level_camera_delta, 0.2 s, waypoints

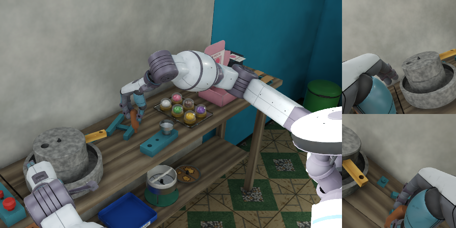R -115 756 1141, 2 100 0, -80 1 60, 19, tips 21 39 153, 31 80 155, 6 76 155. L -310 751 746, -8 90 42, 59 38 -71, 119, tips 21 14 152, 29 -130 153, 6 -130 155. Base. Camera 1722, 1 55 84, 100 -2 0

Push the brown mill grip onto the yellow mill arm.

R450470480501501501485t502518495i499489497m501494498 L501499500500500500500t500500500i499499500m500500500 B500500500
